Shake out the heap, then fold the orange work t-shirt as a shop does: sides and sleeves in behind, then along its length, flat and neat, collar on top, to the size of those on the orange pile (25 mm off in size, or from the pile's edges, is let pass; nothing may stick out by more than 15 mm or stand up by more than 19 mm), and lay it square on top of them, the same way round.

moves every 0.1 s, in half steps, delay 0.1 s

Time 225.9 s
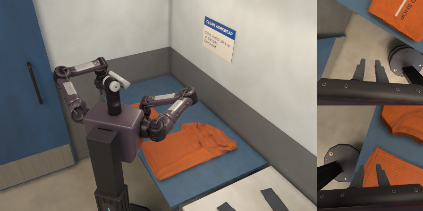C536 R468824612486598515561497579028e544728584 L393787677493599508579511439022e352708614

B500495522
B500496516
B500497510
B500499505
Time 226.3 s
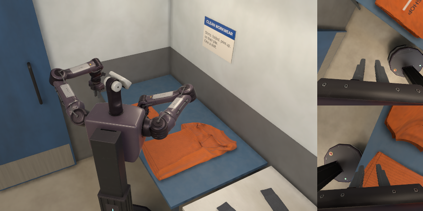C536 R465824613485598514556497583028e543728591 L385787672492599507583511445022e348708607

hold
hold
R504494499500502500500 L507498494500496500500
R509490502499502498500 L512498491499490498500
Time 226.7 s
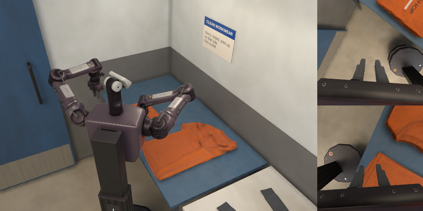C536 R464824613485598514555497584028e542728592 L384787672492599507583511446022e348708606

R516486506499504496500 L520500489499484496500e509494504
R519482510499506496503 L525500485501480496503e513488501
R521476511499508496500 L528500482500476494500e511492503
R523474510498508494505 L532500481498472494504
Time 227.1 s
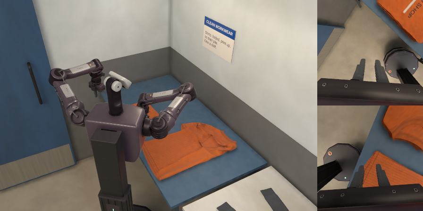C536 R467821615487598514558496582028e543726591 L387787670494600506589509455022e349707606

R524472512498508492500 L535500483498470494500
R524474512498508494500 L533502483500470494500
R524474514498508494500 L532500481500472492500
R526474514498508494503 L534500481498472492503
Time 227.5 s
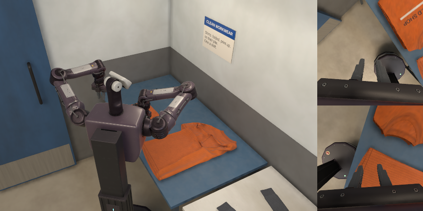C536 R472815618493599513562494578033e544722589 L394788667497600505597504476026e349708606

R526472512498508494500 L534500481498470494500
R526472512498508492500e492472492 L534500481500470494500e507496504
R524474512498508492500e488468493 L533500483500472494500e507496502
R524474512498508494503e490468492 L532500481500472494503e508504506
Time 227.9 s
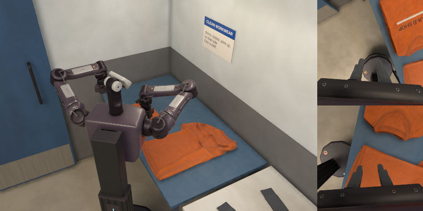C536 R478809622498599512567492574036e544717587 L402788663501600504600499499029e350708607

R524474512498508494500e492472492 L532500481498470492500e504506507
R524472512498510494500e489470490 L533500483498470492500
R524472512497510495500e485464489 L533500483500472494500
R526474512498508494503e482464488 L535500483500472494503
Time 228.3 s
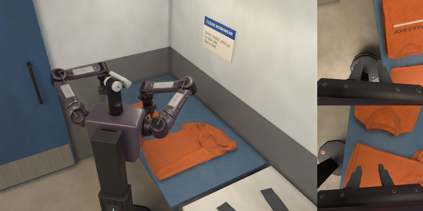C536 R483804625504599510571490569039e542710584 L409788660506600504597493522032e350709608

R524474512498508494500e485474491 L535500483500470492500
R524474512498508494500e486482495 L532500481498472492500
R521476511498506494500e484478496 L529500484498474494500
R519478510498506494500e480474493 L526502487499478496500
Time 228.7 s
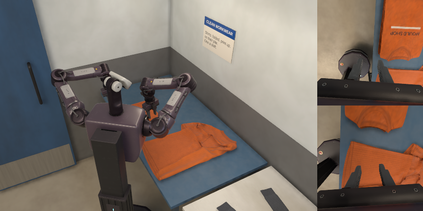C536 R488798628509599508575488565042e539704582 L416789656510599506590488543035e350710609

R514484507499506496500e484482496 L520500489501484496500
R509488502499504498503 L512498491501490498503
R506492498 L507498494499494498500
hold
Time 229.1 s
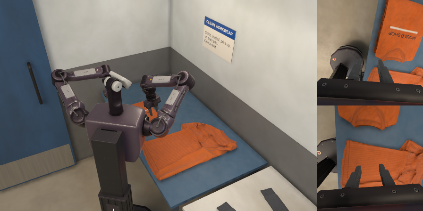C536 R491794630512599507577487562042e537700580 L421789655512599507583486554035e350711609

hold
L501498498500500500503
R499500498
hold
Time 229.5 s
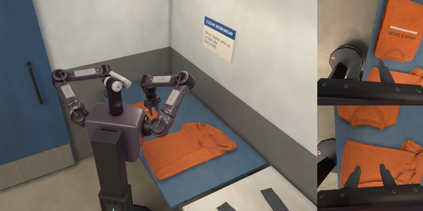C536 R491794630512599507577487562045e537700580 L421789655512599507582486555038e350711609

hold
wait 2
R509502502499496498500 L504502493500496500500
R516508506499492498497 L510508489500492500500
R524514512501488498500 L519514485499486498500
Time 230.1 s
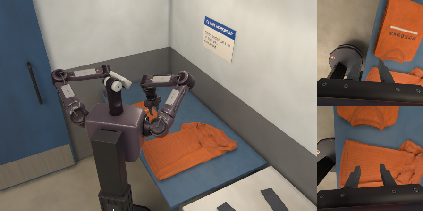C536 R492795631513599507576486564045e537700580 L422790654512599507581486557038e350711610

R534516518501484496500 L524518481497480497500
R541520522499480496500 L527520478497474497500
R544524526499478496500 L531522475497472497500
R546524525501478496500 L532524473497472497500
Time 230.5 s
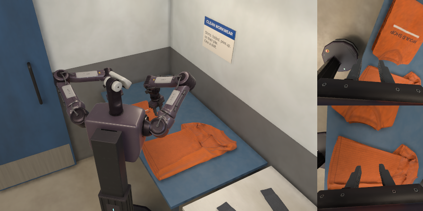C536 R500799636514599508566485573042e538701580 L427794650513599507570486570038e352713612

R546524525501478496497 L532526473497472497500
R544524526500478494500e509522510 L532524473497470497500
R544524526500478494500e511526512 L530524474495470497500
R544524526500478494500e513526509 L531524475495472497500
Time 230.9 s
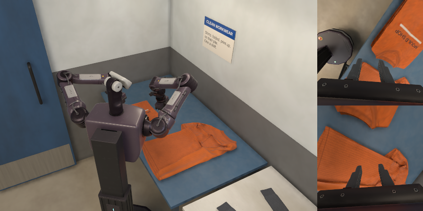C536 R510805642516598510552482584039e540705581 L434800645514599508552486585038e355716615

R546524527501478496497e517532508 L533524475497472497500
R546524527501478496500e515530509 L532526473497472497500
R544524526500478494500e513530509 L530526474497472497500
R541526524500476494500e515540511 L531526475497472497500
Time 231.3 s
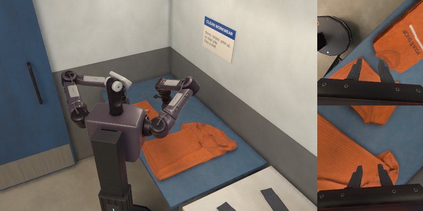C536 R520811649518597513536481591036e544711583 L441806640514599508532488594038e360718619

R544528526498476492500e511538512 L531530475497470495500
R546534525496476491500e501536518 L534540479497470495500
R544542526495474489497e495538522 L536548480497472497500
R544546526495474489500e494544524 L536552480497472497500
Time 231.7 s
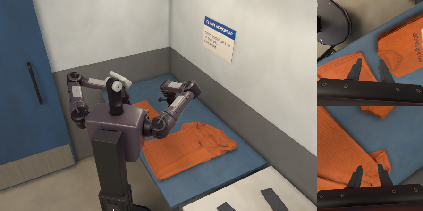C536 R530818655521597514517482597036e547718585 L449814635516598509509490599038e367722623

R546544525493474487500e493546522 L537552482497472495497
R545542523493474487500e490544523 L537550482497472495500
R543542524495476487500e489542520 L534550481497472495500
R543542524495474487500e487544520 L534550481497472495500
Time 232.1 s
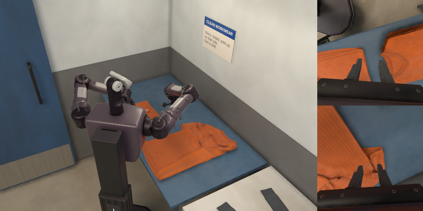C536 R541829661527595514495487599033e546728589 L458826631517598509487493599035e376730627

R543542524493474489497e487550520 L534548481497472495500
R539538523495478489500e488548516 L531544484497474497500
R534534518496480491500e487544514 L528538487497478497500
R524524512496484493500e490536509 L520528489497484497500
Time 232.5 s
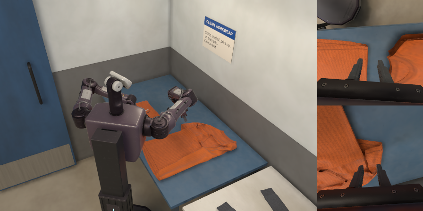C536 R550838667532593515476493597030e544737592 L465837628517598510467496594035e385738630

R515514509498490494500e488524509 L512520491498488499500
R505506503e491514506 L505510495499494498500
hold
hold
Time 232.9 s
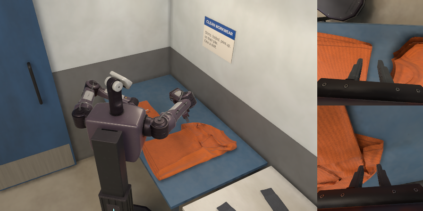C536 R553842669534593515470495595030e543742594 L468841627518598510459498591035e389742630

hold
R499498498 L498498499
hold
L496498499
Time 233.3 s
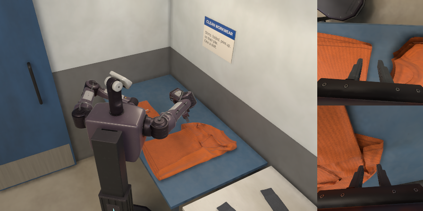C536 R554842669534593515470495595030e543742593 L468841627518598510460498591035e389742630

L494498500
hold
hold
hold
R499502496
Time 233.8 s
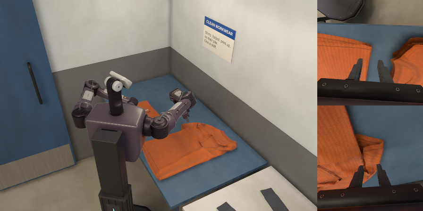C536 R554842669534593515470495595030e543742594 L467841627518598510460498592035e388742630

R498508494498500501500e491518506
R498514494496500501500e489526507
R497518495496500501500e487528507
R498524494496500501500
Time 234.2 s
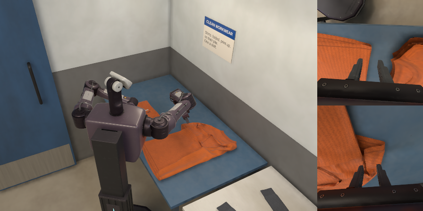C536 R554844669534593514470497595030e542745594 L467841627518598510460498592035e388742630

R498528494496500501497
R498528492496500501497
R498528492496502501500
R498528494
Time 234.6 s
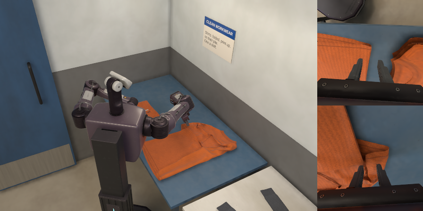C536 R554851668533594510471500596030e540749595 L467841627518598510460498592035e388742630

R499526496
R499524496
R497522497
R498516499
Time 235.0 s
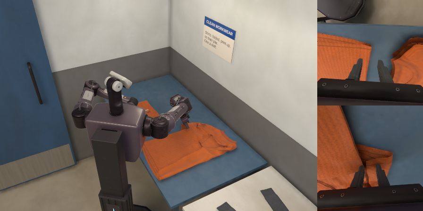C536 R554857667533594509471500596027e538754596 L467841627518598510460498592035e388742630

R498508499
R499502496
hold
hold
hold
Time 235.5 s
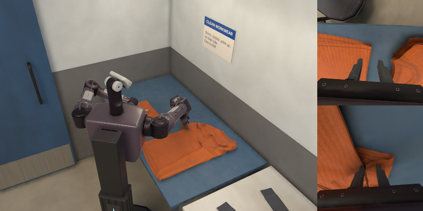C536 R554859668533594510471500596027e536756596 L467841627518598510460498592035e388742630

hold
R497498497
hold
R495498497
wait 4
R499496496500500500494
hold
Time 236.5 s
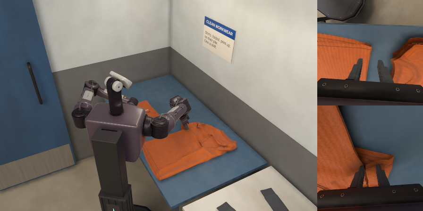C536 R553860668533594510471500596027e536756596 L467841627518598510460498592035e388742630

hold
hold
hold
hold
R498498494500500500496
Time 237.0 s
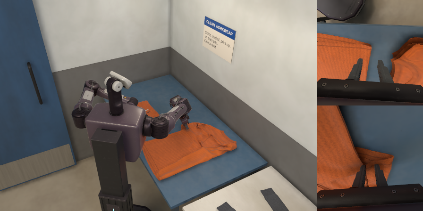C536 R554859668533594510471500596021e536756596 L467841627518598510460498592035e388742630

hold
R500498494500500500494
R500498492
R500498492
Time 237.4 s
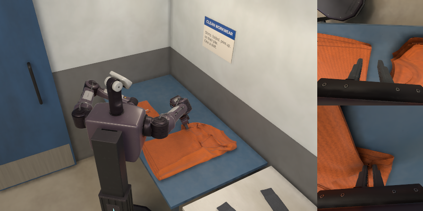C536 R554860667533594509471500596011e537756596 L467841627518598510460498592035e388742630

R500498492
R499498490500500500495
R501496487500500500494
R501496487
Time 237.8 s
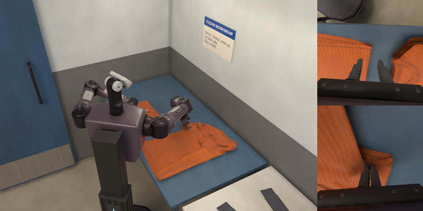C536 R554859666533594510471500596003e538755595 L467841627518598510460498592035e388742630

R500498492
hold
hold
R496494501504500499500
R497488505510500497500
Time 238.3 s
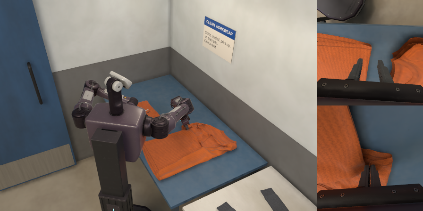C536 R554859665532594510471500596003e540755595 L467841627518598510460498592035e388742630

R497480511515502496500
R496476516519504495500
R495476522524506498500
R496480526525508502500
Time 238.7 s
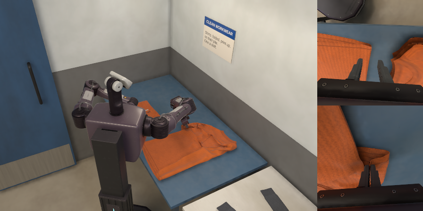C536 R554856667535592519472491596003e544752592 L467841627518598510460498592035e388742630

R497488528524512504500
R495494528524514506500
R497498528524514506500
R495496530525512508500
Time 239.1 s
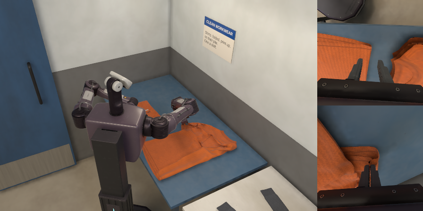C536 R553854674535588533481472594003e547752589 L467841627518598510460498592035e388742630

R495496530525512508500
R497496528525514508500e499510498
R497496528525514508500
R497494530525514508500
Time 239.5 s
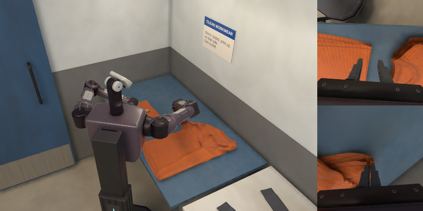C536 R553853681534583545493454589003e549755588 L467841627518598510460498592035e388742630

R501498529523514510500
R505500528522514513500
R508500525520514513500
R509500527520514513500
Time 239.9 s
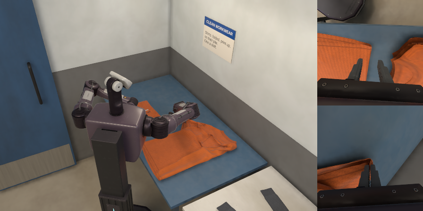C536 R554854688533577555507440579003e549758587 L467841627518598510460498592035e388742630

R509500527521514515500
R509500527521514515500
R512500524520514513500
R514502521520514513500
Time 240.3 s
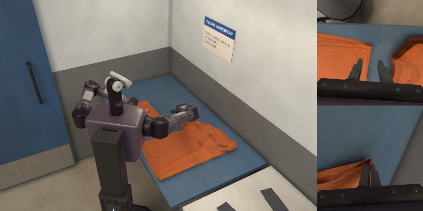C536 R556854694531571563523430568003e548763586 L467841627518598510460498592035e388742630

R516502521518512514500
R515502517516510512500
R511500512511508510500
R506498507508506506500
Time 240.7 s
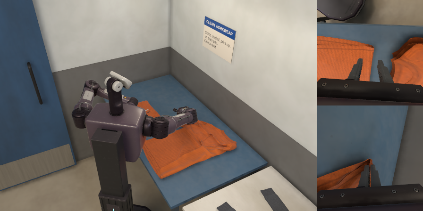C536 R560855699530566569535425556003e546768586 L467841627518598510460498592035e388742630

R501498502
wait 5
R498496499
hold
hold
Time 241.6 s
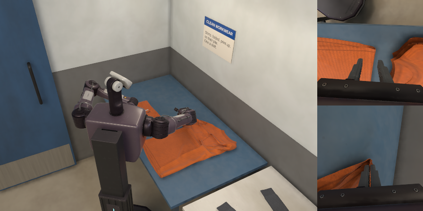C536 R561856701530564570540424552003e545769586 L467841627518598510460498592035e388742630

hold
L500504500
L501510502
L502516506
L503522510500498500500
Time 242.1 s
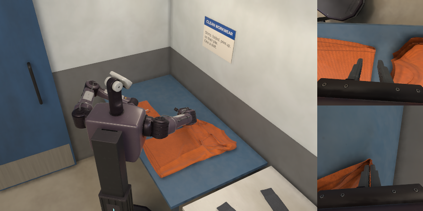C536 R561856701530564571540424552003e545769586 L468842627518598510460498592035e388743630

L504528509498498499500
L505530511e510516499
L505532513499498498500e512516499
R497496497 L503532512e512518499
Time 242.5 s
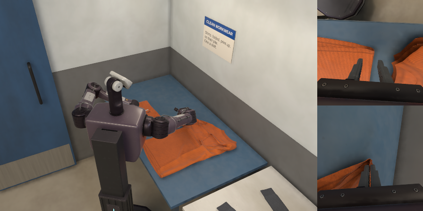C536 R561855701530564571540424552003e545769586 L469849630518598509459499591035e390746630

L502532506
L501532502
L499530502
L498528499
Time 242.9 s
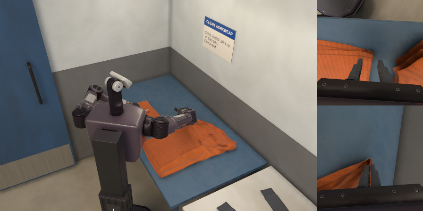C536 R561855700530564571540424552003e545769586 L470857632519598509458500591035e392750630

L498520499
L498512499
L498506499
hold
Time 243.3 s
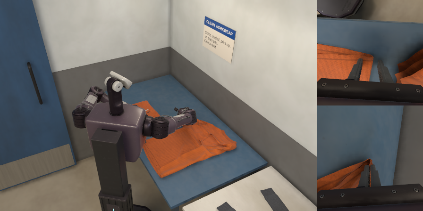C536 R561855700530564571540424552003e545769586 L470861632519598509458500591035e393754629

hold
hold
hold
L498502499500500500494
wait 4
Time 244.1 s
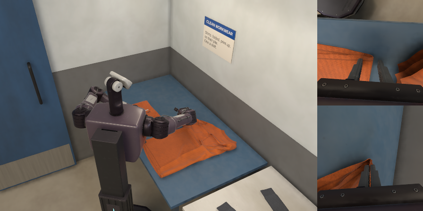C536 R561855700530564571540424552003e545769586 L470861632519598509458500591035e393754629

L498500499
L498500499500500500495
L499502496
L498502494500498500490
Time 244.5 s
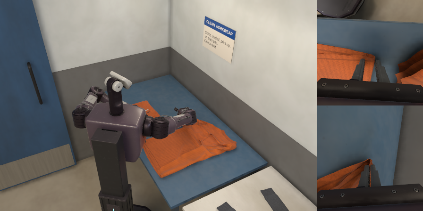C536 R561855700530564570540424552003e545769586 L470861632519598508458500591024e393754629

L500500494
L500500494502500499497
hold
L498502494
